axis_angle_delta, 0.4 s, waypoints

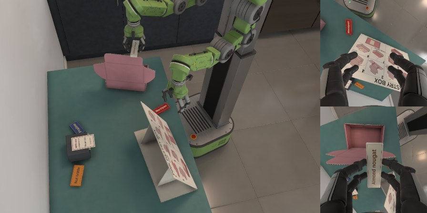R 514 -84 342, 0 1 -100, -87 50 0, 30, tips 19 -21 147, 18 25 146, -18 24 146, -18 -23 146. L 497 322 326, 0 0 -100, -25 97 0, 75, tips 19 45 147, 18 -46 147, -18 -46 147, -18 46 147. Base. Camera 995 1013 1428, -31 -51 -80, -88 47 4

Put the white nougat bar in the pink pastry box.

right position: 0.3 0.5 -0.1; rotation: -0.79 0.60 0.11 0.3; gripper: 1.6; thumb: 0.0 0.7 -0.2; index: 0.0 -1.1 -0.3; middle: 0.0 -1.0 -0.3; ring: 0.0 0.8 -0.2
left position: 0.3 0.5 -0.3; rotation: -0.80 0.57 0.18 0.3; gripper: 7.5; thumb: 0.0 0.0 0.0; middle: 0.0 0.0 0.0; ring: 0.0 0.0 0.0
base: -3.1 -5.4 -3.2
